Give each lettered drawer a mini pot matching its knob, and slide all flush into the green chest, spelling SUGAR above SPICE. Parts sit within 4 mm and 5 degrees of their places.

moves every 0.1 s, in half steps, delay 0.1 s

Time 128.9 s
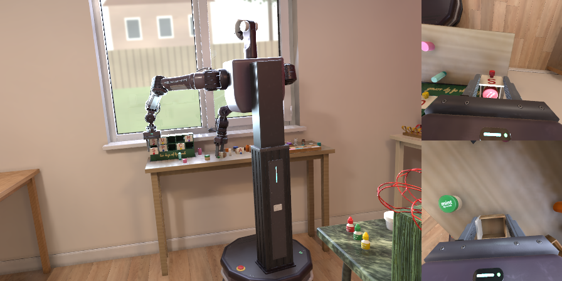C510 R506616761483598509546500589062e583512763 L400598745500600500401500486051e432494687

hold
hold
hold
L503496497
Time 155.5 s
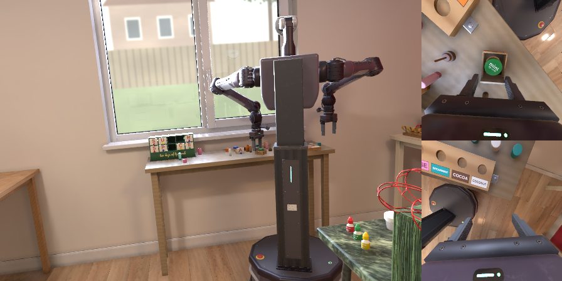C510 R686592748500600500587500550090e729490696 L571614767499600500433500426059e512502754

hold
hold
hold
L501494498
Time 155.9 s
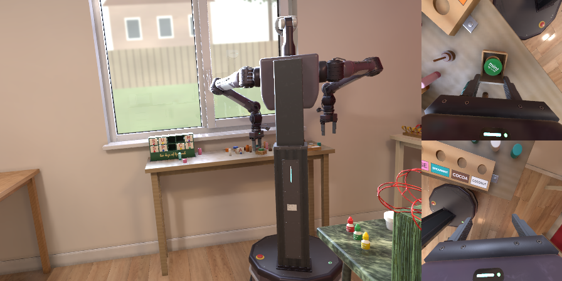C510 R686592748500600500587500549090e729490696 L571614767500600500433500426051e512502754

L501476498500500500492
L497454497
L483434494
L464426492500494500500e457466469
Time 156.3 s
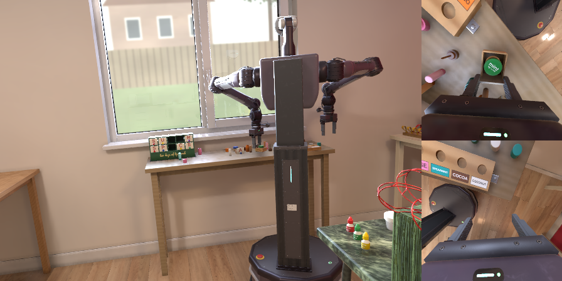C510 R686592748500600500587500549090e729490696 L570605766500600501433500426051e508498751

L433446487500474500500e436472448
L405472482500456500500e424486425
L388486481498446499500
L381488480498440499500
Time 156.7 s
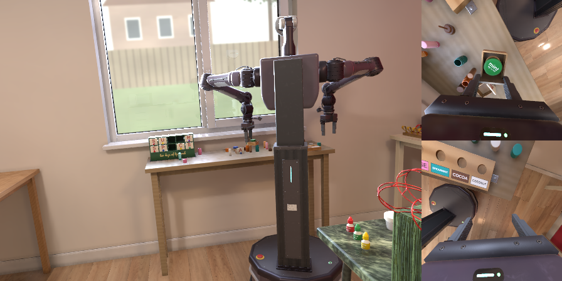C510 R686592748500600500587500549090e729490696 L551596763500600500458500409051e491494734

L382488479500436500500
R501500498 L382488479499436502500
L384486479499436502500
L384486479499436502500
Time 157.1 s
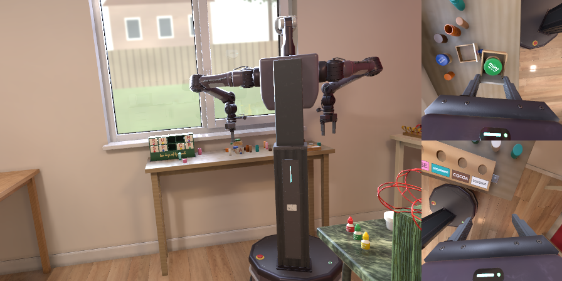C510 R686592748500600500587500549090e729490696 L524594759500600500506500400051e480495708

L384488479501436503500e487512408
L384488479500436500500
L384486479500436500500e498496437
L385486478499436502500e500480458
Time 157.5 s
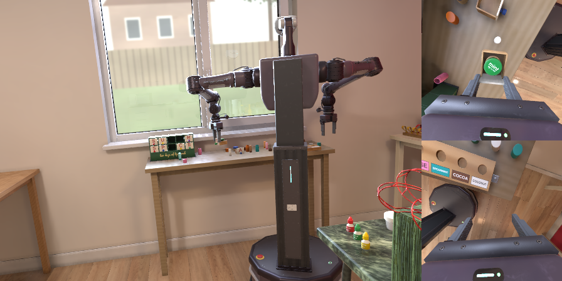C510 R686592748500600500587500549090e729490696 L498591755501600500554499416051e478496689

L384486479499436502500e501482470
L383486481501438503500
Re497500501 L385486482502438501500e501484487
L383486481500436500500e500470504
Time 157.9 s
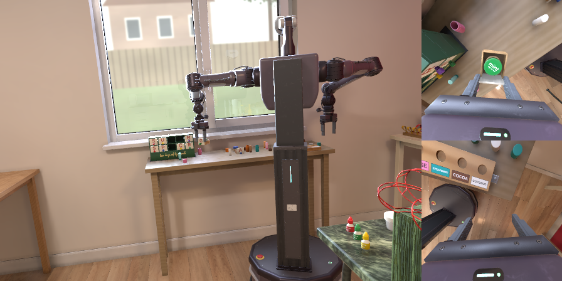C510 R686592748500600500587500549090e729490697 L472588751500600500587500451051e479492683

L383486481499436502500e499478517
L385486482499438502500
L387486483502442501500
L390490485501448503500
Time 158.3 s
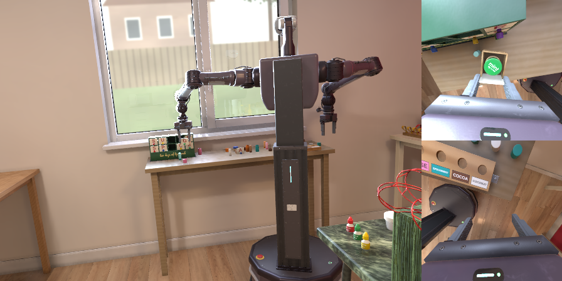C510 R686592748500600500587500549090e729490696 L445586747501600500600499498051e478489687

L409492496499466502500
L436494510499486502500
L465496519
L487498518
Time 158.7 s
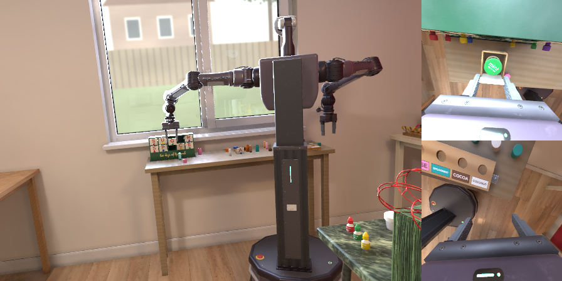C510 R686592748500600500587500550090e729490696 L430585749500600499599500514051e479491699

L498498510502500501500
hold
hold
hold
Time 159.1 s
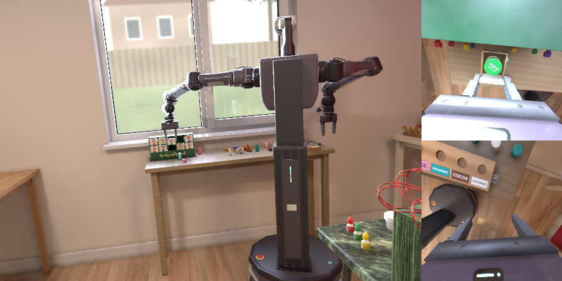C510 R686592748500600500587500549090e729490696 L429585751500600500599500514051e479491701

hold
hold
L503496497
R501500498
hold
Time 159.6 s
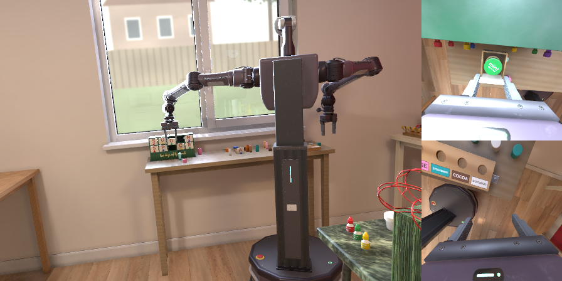C510 R686592748500600500587500549090e729490696 L429585751500600500599500514051e479491700

hold
hold
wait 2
L501498507500498500500
L501498518500494500500
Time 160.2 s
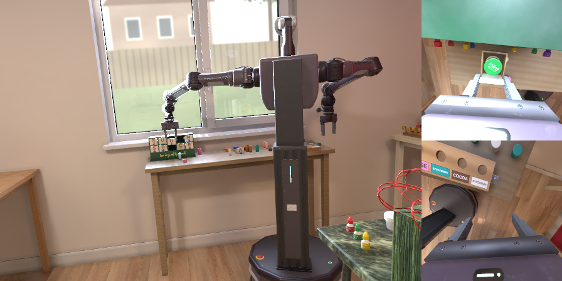C510 R686592748500600500587500549090e728490697 L429585751500600500599500514051e479491702

L499500530
L497500540
L495498548
L495498548
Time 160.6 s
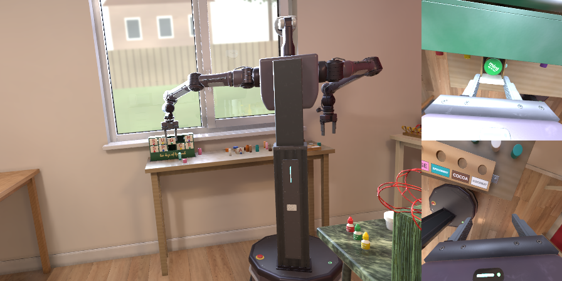C510 R686592748500600500587500549090e728490697 L428585759500600500599500517051e481494713

R503500499 L498500539
L500500524500500500510
L502498510500500500507
L502496501
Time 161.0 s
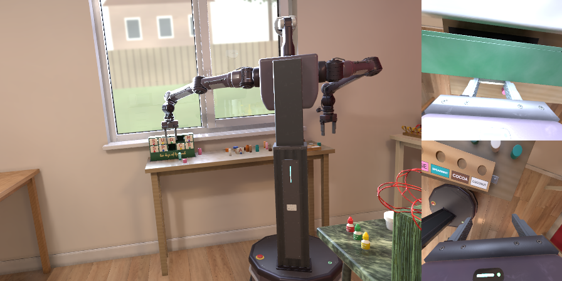C510 R686592748500600500587500550090e729490697 L427586766500600499599500517051e486498725

hold
L503498499
hold
L504500495502500501500
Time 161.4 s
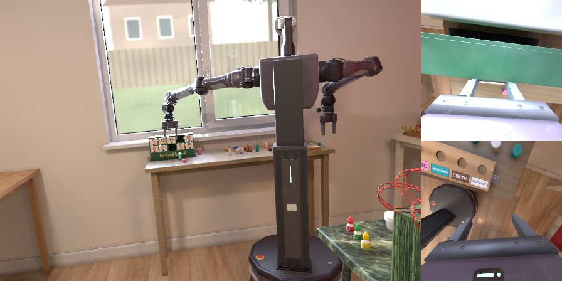C510 R686592748500600500587500549090e728490697 L427586766500600499599500516058e487499726

L505500485506502501500
L505496474513504501500
L505494476512504503500
L502494486
